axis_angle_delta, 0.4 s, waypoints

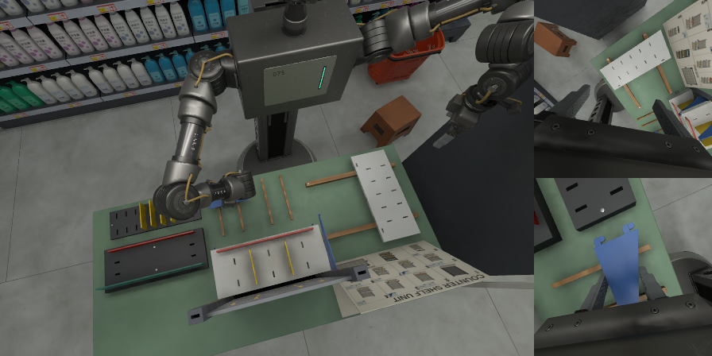R 306 -330 15, -5 -32 -94, -99 17 0, 54. L 381 379 427, 0 0 -100, 71 -70 0, 110. Base. Camera 667 -220 1109, -35 8 -93, 23 97 -1

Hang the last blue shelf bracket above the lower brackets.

right position: 8.9 -2.6 10.4; rotation: 0.64 -0.52 0.57 27.8; gripper: 4.4
left position: 0.0 0.0 0.1; rotation: 0.08 -1.00 0.05 0.1
base: 0.0 0.0 0.0
